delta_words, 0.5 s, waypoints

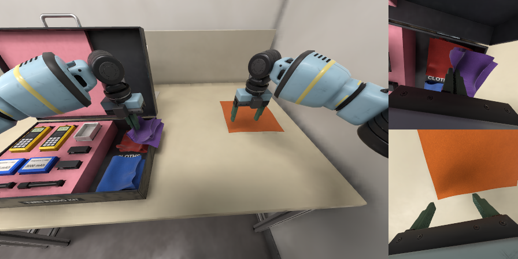R 208 344 412, 0 100 0, 100 0 6, 89. L -218 331 348, 4 100 0, 100 -4 6, 3. Base. Head 0 45. Camera 417, 0 71 71, 100 0 0

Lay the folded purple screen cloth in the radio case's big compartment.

R right 0 L left 47 down 35 near 3 tipaway 0 close 3 B500500500
